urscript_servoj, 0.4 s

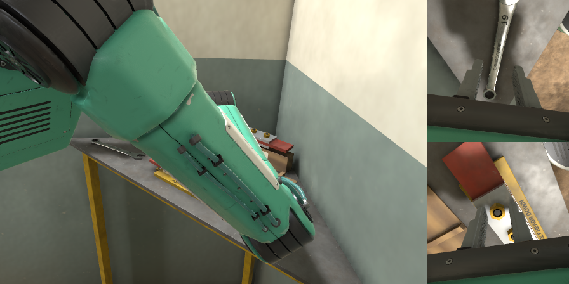R joints 35 19 -54 97 -141 102 166, 522 -72 914, 0 0 -100, -93 36 0, 29. L joints 68 60 -98 106 -109 68 -29, 507 343 933, 0 0 -100, -98 -20 0, 40. Torso joints 812. Base. Camera -83 -532 1403, 71 55 -45, 63 -78 4
servoj([0.6075, 0.3305, -0.9499, 1.6864, -2.4563, 1.7774, 2.8982]) # right
rq_move(187) # right
servoj([1.1882, 1.0558, -1.7032, 1.8416, -1.8989, 1.1811, -0.5004]) # left
rq_move(161) # left
set_torso([0.812])
set_base([0.000, 0.000, 0.0000])

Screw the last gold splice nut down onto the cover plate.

servoj([0.6413, 0.3534, -0.9995, 1.6884, -2.4161, 1.7516, 2.7126]) # right
set_base([0.000, 0.000, 0.0001])
